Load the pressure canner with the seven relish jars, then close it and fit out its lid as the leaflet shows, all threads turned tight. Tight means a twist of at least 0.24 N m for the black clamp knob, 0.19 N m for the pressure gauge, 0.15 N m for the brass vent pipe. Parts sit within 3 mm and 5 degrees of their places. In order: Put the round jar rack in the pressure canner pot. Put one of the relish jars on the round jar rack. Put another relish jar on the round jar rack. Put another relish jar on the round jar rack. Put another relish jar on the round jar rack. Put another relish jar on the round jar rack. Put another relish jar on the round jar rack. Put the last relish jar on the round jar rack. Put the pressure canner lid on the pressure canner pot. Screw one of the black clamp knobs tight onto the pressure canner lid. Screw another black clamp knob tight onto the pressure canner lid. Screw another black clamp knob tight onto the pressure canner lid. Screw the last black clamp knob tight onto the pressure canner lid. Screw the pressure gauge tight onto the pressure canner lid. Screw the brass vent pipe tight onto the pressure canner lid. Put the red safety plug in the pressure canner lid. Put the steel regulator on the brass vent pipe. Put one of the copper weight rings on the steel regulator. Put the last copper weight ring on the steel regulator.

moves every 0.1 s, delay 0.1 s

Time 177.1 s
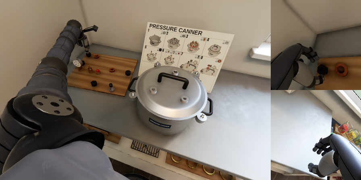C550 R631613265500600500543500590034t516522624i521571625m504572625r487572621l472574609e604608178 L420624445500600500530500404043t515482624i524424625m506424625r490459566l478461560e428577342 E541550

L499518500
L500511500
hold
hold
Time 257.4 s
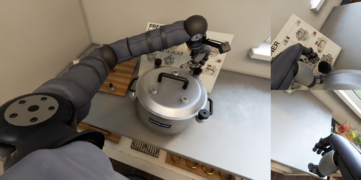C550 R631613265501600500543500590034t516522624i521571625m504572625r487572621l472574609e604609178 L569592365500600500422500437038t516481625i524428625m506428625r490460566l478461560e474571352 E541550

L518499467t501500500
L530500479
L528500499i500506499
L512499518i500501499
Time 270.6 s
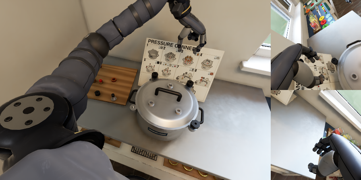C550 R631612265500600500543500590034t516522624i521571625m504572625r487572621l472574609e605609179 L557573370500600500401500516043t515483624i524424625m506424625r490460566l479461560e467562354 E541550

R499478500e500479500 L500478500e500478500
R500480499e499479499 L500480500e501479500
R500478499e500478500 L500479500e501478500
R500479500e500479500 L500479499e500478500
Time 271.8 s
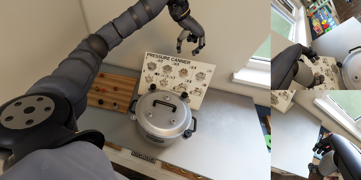C550 R631613265500600500543500590034t516522624i521571625m504572625r487572621l472574609e604609178 L557575370500600500401500516043t515483624i524424625m506424625r490460566l479461560e467562354 E541550

hold
hold
B500500505
B500500516
B500500532
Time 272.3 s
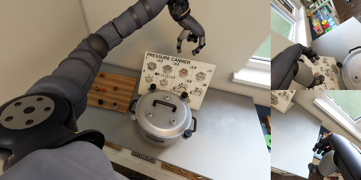C550 R631613265500600500543500590034t516522624i521571625m504572625r487572621l472574609e604608179 L557575370500600500401500516043t515483624i524424625m506424625r490460566l479461560e465562354 E541550

L498500502 B500500546
R497499502 B500500558
R497499502 B500500567
L498499500 B500500572
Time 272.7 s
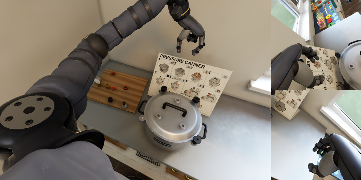C550 R630613265500600500543500590034t516522624i521571625m504572625r487572621l472574609e605609181 L556575370500600500401500516043t515483624i524424625m506424625r490460566l479461560e463562353 E541550

R500500501 B500500574
R500500500 L499499499 B500500573
B500500569
L500500500 B500500561
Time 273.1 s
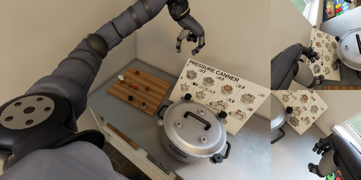C550 R631613265500600500543500590034t516522624i521571625m504572625r487572621l472574609e604609179 L556575370500600500401500516043t515483624i524424625m506424625r490460566l479461560e466562354 E541550

B500500551
B500500538
R501500498 L502499498 B500500524
R502500497
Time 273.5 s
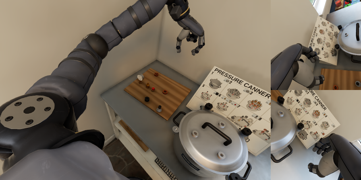C550 R631613265501600500543500590034t516522624i521571625m504572625r487572621l472574609e604609178 L556575370501600500401500516043t515483624i524424625m506424625r490460566l479461560e467562354 E541550

R502500497 L503500498
L502500498
hold
hold
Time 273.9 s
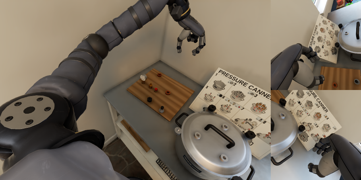C550 R631613265500600500543500590034t516522624i521571625m504572625r487572621l472574609e603608178 L557575370500600500401500516043t515483624i524424625m506424625r490460566l479461560e466562354 E541550

hold
hold
hold
hold
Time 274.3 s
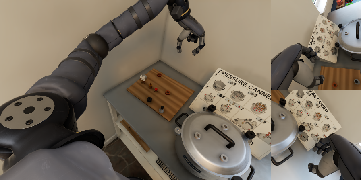C550 R631613265501600500543500590034t516522624i521571625m504572625r487572621l472574609e604608178 L557575370500600500401500516043t515483624i524424625m506424625r490460566l479461560e467562354 E541550

E490503
E465508
E433516
E408521
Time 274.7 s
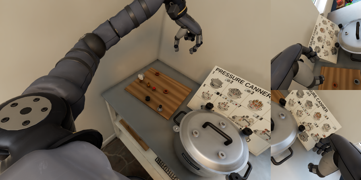C551 R628613274500600500536500593034t516522624i521571625m504572625r487572621l472574609e607608186 L546574374500600500400500509043t515483624i524424625m506424625r490460566l479461560e458562351 E537551

E401523
E415519
E446513
hold
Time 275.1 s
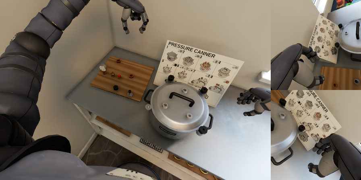C556 R603611319500600500498500600034t516522624i521571625m504572625r487572621l472574609e617607230 L490573381500600500404500471043t515483624i524424625m506424625r490460566l479461560e416560327 E515556

hold
hold
hold
hold
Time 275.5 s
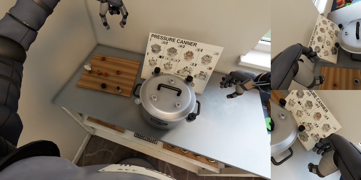C557 R598611325500600500492500600034t516522624i521571625m504572625r487572621l472574609e617606237 L481573380500600500406500466043t515483624i524424625m506424625r490460566l479461560e411560322 E512557

hold
L497508499
L493519499500501500500
L488533498
L484544497500502500500
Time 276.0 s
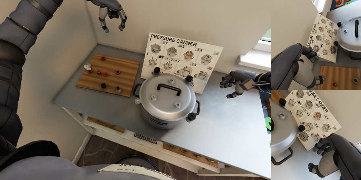C557 R598611325500600500492500600034t516522624i521571625m504572625r487572621l472574609e617606237 L479578380500600501406500466043t515483624i524424625m506424625r490460566l479461560e409562321 E512557

L481553496500502500500
L479556496500502500500
L479558496500502500500
L480558496500502500500
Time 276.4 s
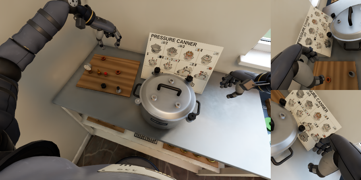C557 R598611325500600500492500600034t516522624i521571625m504572625r487572621l472574609e617606237 L470604378500600500405500469043t515483624i524424625m506424625r490460566l479461560e401574312 E512557

L480558496500502500500e489516484
L480558497500503500500
L479558497
L480559496500502500500
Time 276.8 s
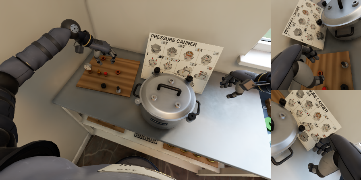C557 R598611325500600500492500600034t516522624i521571625m504572625r487572621l472574609e617606237 L462629377500600500404500473043t515483624i524424625m506424625r490460566l479461560e398581305 E512557

L479558496500502500500
L480557496500502500500
L481553497500502500500
L484548497500502500500
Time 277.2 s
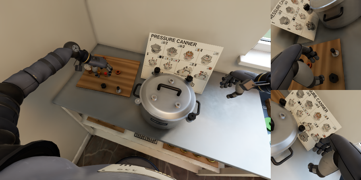C557 R598611325500600500492500600034t516522624i521571625m504572625r487572621l472574609e617606237 L453653375500600500403500475043t515483624i524424625m506424625r490460566l479461560e400590301 E512557

L489535498
L494523498
L497511499
hold
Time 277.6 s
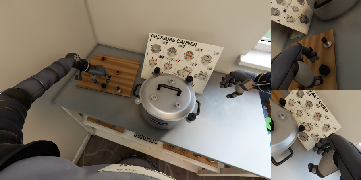C557 R598611325500600500492500600034t516522624i521571625m504572625r487572621l472574609e617606236 L450664374500600500403500476043t515483624i524424625m506424625r490460566l479461560e402593300 E512557

hold
L500499500500501500500
hold
hold
hold
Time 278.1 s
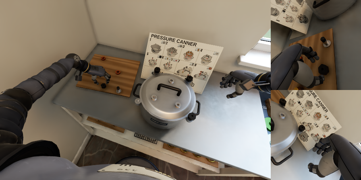C557 R598611325500600500492500600034t516522624i521571625m504572625r487572621l472574609e617606237 L450664374500600500403500477043t515483624i524424625m506424625r490460566l479461560e403594301 E512557

hold
L500500501
hold
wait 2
L500508499e501500500
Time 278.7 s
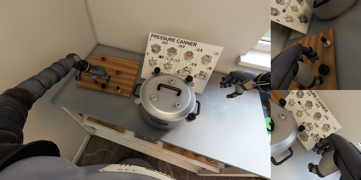C557 R598611325500600500492500600034t516522624i521571625m504572625r487572621l472574609e617606237 L450664375500600500403500477043t515483624i524424625m506424625r490460566l479461560e403594301 E512557

L500516498
L500520498
L500518499
L500511500
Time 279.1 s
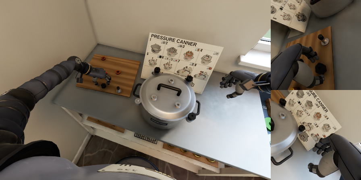C557 R598611325500600500492500600034t516522624i521571625m504572625r487572621l472574609e617606237 L450669374500600500403500477043t515483624i524424625m506424625r490460566l479461560e405595301 E512557

hold
hold
hold
Lt500495500i500504500m500505500
hold
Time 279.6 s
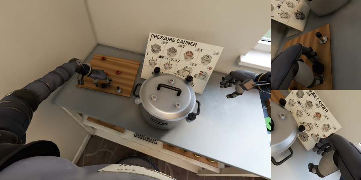C557 R598611325500600500492500600034t516522624i521571625m504572625r487572621l472574609e617606237 L450672374500600500403500477043t515483624i524424625m506424625r490460566l479461560e406596301 E512557

Li500504500m500505500
Lt500496500i500504500m500505500
Li500504500m500504500
Lt500496500i500504500m500505500
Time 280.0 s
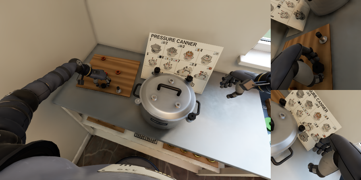C557 R598611325500600500492500600034t516522624i521571625m504572625r487572621l472574609e617606237 L450672374500600500403500477033t515478624i524429625m506430625r490460566l479461560e406596301 E512557

Lt500501500i500504500m501500500
Li500504500m500499500
Lt500496499i500499500m500502499
Lt501488498i500501500m499505499r500499498l500499498
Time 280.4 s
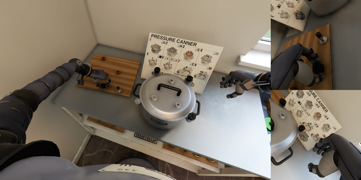C557 R598611325500600500492500600034t516522624i521571625m504572625r487572621l472574609e617606237 L450672374500600500403500477030t515478624i524433625m507432625r490460566l479461560e406596301 E512557

Lt501488498i499502499m500506499r500500497l501500497
Lt501489498i499505499m500506498r500500497l501500497
L502496498t500489498i499506499m500507498r500500497l501500497
L506489495t500488497i499507498m500508497r500500497
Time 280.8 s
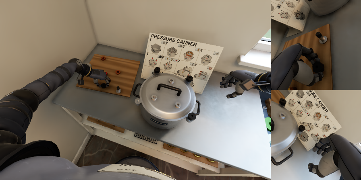C557 R598611325500600500492500600034t516522624i521571625m504572625r487572621l472574609e617606237 L450672374500600500403500477027t516475624i523432625m506433625r490460563l479461557e406596301 E512557

L515480488r500500497l500500498
L526473478t501487497r500500497l500500498
L536467470500501500500t501486497l500500498
L540464466r500499497l500499498
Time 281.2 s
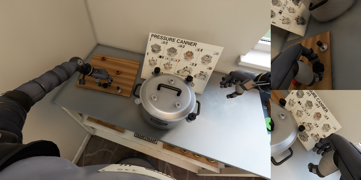C557 R598611325500600500492500600034t516522624i521571625m504572625r487572621l472574609e617606236 L456665369500600500403500477026t515475624i523433625m506434625r490460560l479461554e401594298 E512557

L542463465500501500500t501484496l500499498e487487497
L543462465t501482495i499507498m499509497
L543462466499502499500r500499499l500499499
L542463465
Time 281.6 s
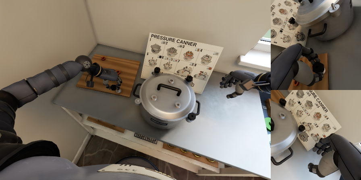C557 R598611325500600500492500600034t516522624i521571625m504572625r487572621l472574609e617606237 L476647353500600501402500479026t515475624i523433625m506434625r490459557l479460552e395589297 E512557

L542462465t501483496m500509497r499499499l500499499
L542462465500501500500
L541464467
L538467469499501500500r500498499
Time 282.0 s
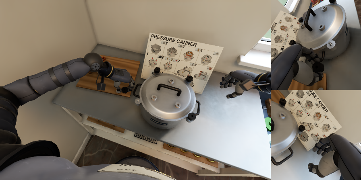C557 R598611325500600500492500600034t516522624i521571625m504572625r487572621l472574609e617606237 L494631339500600501402500481026t515474624i523433625m506434625r490458556l478458551e400589302 E512557

L531474475
L521483482
L512492490
L504497496500501499500
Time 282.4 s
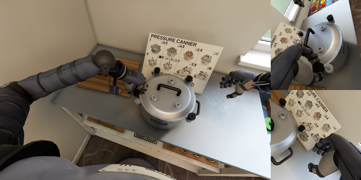C557 R598611325500600500492500600034t516522624i521571625m504572625r487572621l472574609e617606237 L505622329500600500402500481026t515474624i523433625m506434625r490457555l478458551e406591306 E512557

L500500499
hold
hold
hold
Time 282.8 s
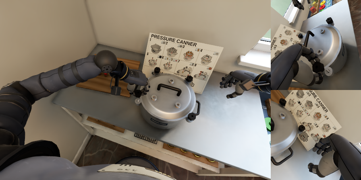C557 R598611325500600500492500600034t516522624i521571625m504572625r487572621l472574609e617606237 L506622329501600500402501482026t515474624i523433625m506434625r490457555l478458551e407591306 E512557

hold
L500507500
L500515500
L500520499
L500520499501500501500
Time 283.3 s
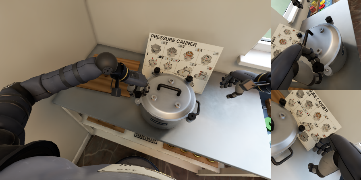C557 R598611325500600500492500600034t516522624i521571625m504572625r487572621l472574609e617606237 L506625329501600500402501482026t515474624i523433625m506434625r490457555l478458551e406592305 E512557

L500517500
L501512500
L500510500
L500508500t500483495
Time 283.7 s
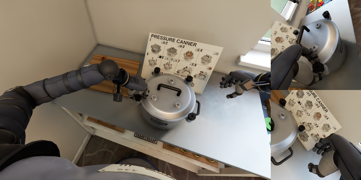C557 R598611325500600500492500600034t516522624i521571625m504572625r487572621l472574609e617606237 L506632328500600501402500482026t515474624i523433625m506434625r490457555l478458551e407595303 E512557

L500505500500502499500
L500501500500506499500
L500500500500514500500
L500500500500522501500
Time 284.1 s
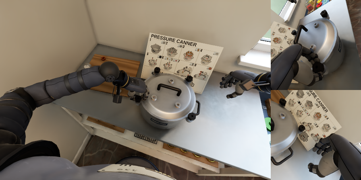C557 R598611325500600500492500600034t516522624i521571625m504572625r487572621l472574609e617606237 L506634329501600501401501488026t515474624i523433625m506434625r490457555l478458551e407594304 E512557

L500500500500531501500
L500500500500539500500
L499500500500543500500
L500500500500543500500
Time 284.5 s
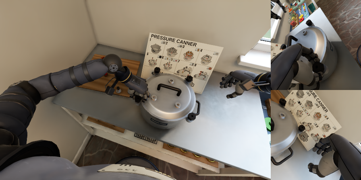C557 R598611325500600500492500600034t516522624i521571625m504572625r487572621l472574609e617606237 L506634328500600501404500528026t515474624i523433625m506434625r490457555l478458551e411592308 E512557

L500500500500536500500
L500500500500526500500
L500500500500514500500
hold
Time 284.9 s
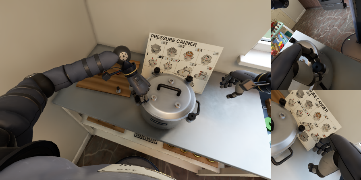C557 R598611325500600500492500600034t516522624i521571625m504572625r487572621l472574609e617606236 L506634328501600500433500574026t516474624i523433625m506434625r490457555l478458551e422590315 E512557

hold
Lt499484496
hold
L503500497500497500500t499492498i500504499m500505498
L510501491500492500500t500499500i500499500m500500501
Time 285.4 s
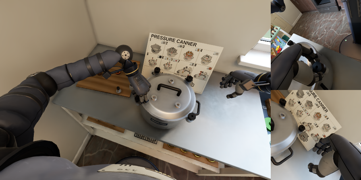C557 R598611325500600500492500600034t516522624i521571625m504572625r487572621l472574609e617606237 L506634328501600500434500575026t515475624i523433625m506434625r490457555l478458551e422590316 E512557

L516501494500488500500t500501500i500498500m500498500
L518501507499486500500t500498500i500495501m500495501
L509501517499486500500t500495499m500495500
L491500519500486500500i500498500
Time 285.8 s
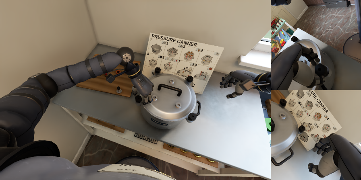C557 R598611325501600500492500600034t516522624i521571625m504572625r487572621l472574609e618606236 L511635330500600500422500562035t515482625i523431625m506432625r490457555l478458551e424591315 E512557

L475501506501486500500t500498499
L470502481500486500500
L483501467500487500500m500498500r500501501l500501501
L505501471500487501500i500507499
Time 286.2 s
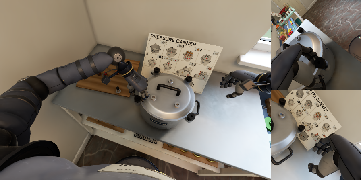C557 R598612325500600500492500600034t516522624i521571625m504572625r487572621l472574609e617606236 L503634327500600500411500545038t515478624i523426625m505424626r490457555l478458551e410591308 E512557

L520500488500486500500i500502500e506504501
L523500509500486500500i500499500r500502502l500500502
L516500524500487500500r500501506l501501505
L507500531500487499500t496498500r500501506
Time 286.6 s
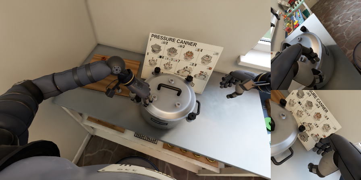C557 R598611325500600500492500600034t516522624i521571625m504572625r487572621l472574609e617606237 L510635326499600500404499526039t523482624i523429625m506428625r490459558l478459553e414593310 E512557

L495500528501486499500t490493500r500500503
L481501516500486499500t489488499r500500502
L477502493500487500500t496494499l500500501
L485500469500487500500t500499500r500500502l500500502
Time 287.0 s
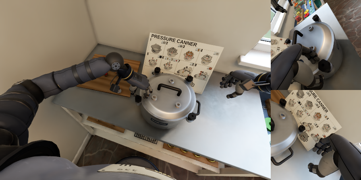C557 R598611325500600500492500600034t516522624i521571625m504572625r487572621l472574609e617606236 L505635333500600500400500506035t514478624i523428625m506428625r490459563l478460557e407592305 E512557

L502500463500487500500t502501500
L519500476500487501500
L523500498500489501500m501505499
L516500518500493500500m501501500r500500501
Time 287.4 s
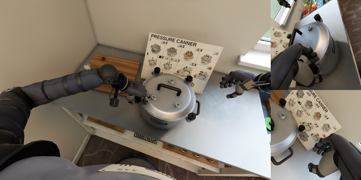C557 R598611325501600500492500600034t516522624i521571625m504572625r487572621l472574609e618606237 L509635323500600500401500487035t515478624i523428625m506427625r490459564l478460558e410596304 E512557

L504501528500496500500l501501501
L495500530t496498500
L485501525t490494500
L477501513t489488500m499497501
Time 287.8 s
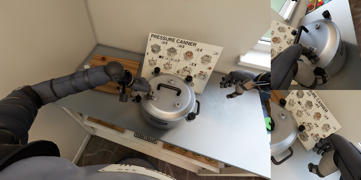C557 R598611326500600501492499600034t516522624i521571625m504572625r487572621l472574609e617606238 L509634333500600500402500481044t521487625i523428625m507429625r490459565l479461559e410595306 E512557

L480502489t495493499m499499500
L493500467t499499500r500500501
L509499463t501501500i501502500
L521500477i501507500
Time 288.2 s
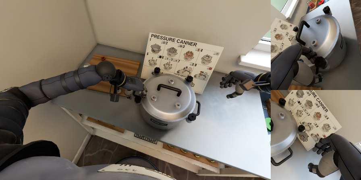C557 R598612325500600500492500600034t516522624i521571625m504572625r487572621l472574609e617606236 L503635328500600501402501481038t513477624i523422626m506426626r490459565l479461559e403594300 E512557

L522501499i500502500m501505499
L514501519
L502501528i500499500
L494500531i500499500
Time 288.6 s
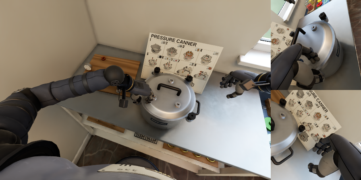C557 R598611325500600500492500600034t516522624i521571625m504572625r487572621l472574609e617606237 L511635326500600500402500482037t519481625i524429625m506429625r490459566l479461559e410597304 E512557

L485501525t490493499m500497501
L477501511t488488498m500497501
L480501489t496494499
L493499467t500499500
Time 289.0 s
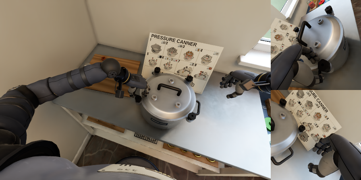C557 R598611325500600500492500600034t516522624i521571625m504572625r487572621l472574609e617606236 L503635333500600500402500482035t513478624i524428625m506428625r490459566l479461559e404593302 E512557

L509500463t502501501
L522501477i500507499m500502499
L523500500t501501500m500506499
L514500519i500501500m500502500
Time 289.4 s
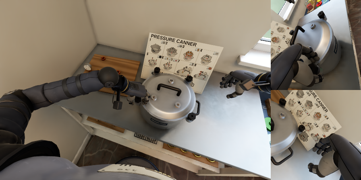C557 R598611325500600500492500600034t516522624i521571625m504572625r487572621l472574609e617606237 L507635323500600501402500482036t514478624i524427625m506426625r490459566l479461559e407596302 E512557

L502501528
L493500530
L485501525t490493499i500499500m500496501
L478502512t489488499m500496501
